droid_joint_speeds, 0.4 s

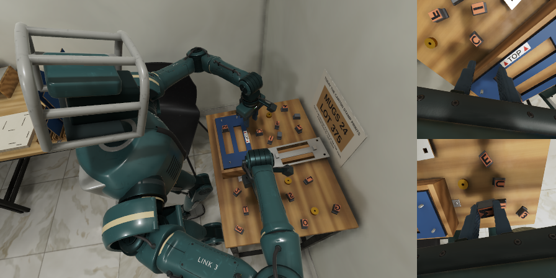R joints 111 38 -113 123 -82 73 79, 361 -126 121, 1 0 -100, 3 -100 1, 23. L joints 73 40 -71 109 79 -101 4, 435 156 112, 2 0 -100, -88 -48 -2, 37. Torso joints 378. Base. Camera 246 -364 856, 0 55 -84, 97 -22 -14

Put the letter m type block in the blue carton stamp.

[-0.02, -0.80, 0.08, -0.46, 0.20, -0.13, 2.38, 0.88, 0.08, -0.59, 0.02, -1.22, -0.31, 0.14, 0.82, 0.66, 0.001, 0.000, 0.000, 0.000]
